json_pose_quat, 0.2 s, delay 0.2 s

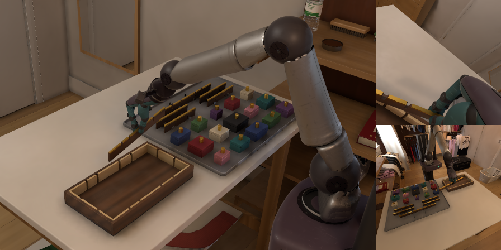R 621 6 118, 0 0 -100, 99 -15 0, 1, tips 14 38 125, 24 51 126, 7 55 126, -10 43 56, -22 41 51. Base. Camera -55 990 880, 39 -75 -53, -87 -50 6
{"arm": {"position": [0.621, 0.006, 0.118], "rotation": [0.001, 0.758, 0.652, 0.000], "gripper": 0.001, "thumb": [0.014, 0.038, 0.125], "index": [0.024, 0.051, 0.126], "middle": [0.007, 0.055, 0.126], "ring": [-0.010, 0.043, 0.056], "little": [-0.022, 0.041, 0.051]}, "base": [0.000, 0.000, 0.000]}

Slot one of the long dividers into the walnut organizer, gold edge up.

{"arm": {"position": [0.595, 0.119, 0.095], "rotation": [0.000, 0.758, 0.652, 0.000], "gripper": 0.000, "thumb": [0.019, 0.050, 0.121], "index": [0.023, 0.049, 0.125], "middle": [0.006, 0.050, 0.123], "little": [-0.021, 0.041, 0.051]}}
